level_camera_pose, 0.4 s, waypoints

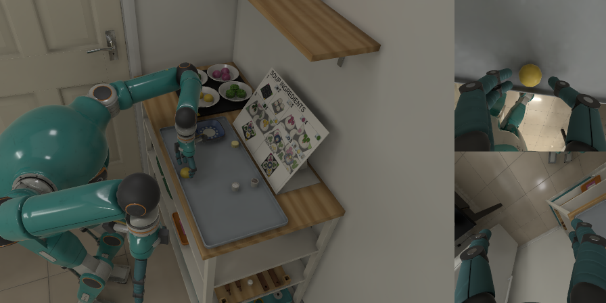R -114 727 399, 0 100 0, 15 0 99, 126, tips 0 -75 146, 12 74 147, -12 74 147. L -81 999 944, 1 100 0, 48 0 -88, 59, tips 0 39 145, 12 -37 146, -12 -37 146. Base. Camera 1039, 5 69 72, 100 -7 0
R472682350500600500515500599126t500500500i500500500m500500500 L480750486501600500548500412059t500500500i500500500m500500500 B500500500

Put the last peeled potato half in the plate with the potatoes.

R471682350 L480753486500600499548499412060t500501500i500499500m500499500
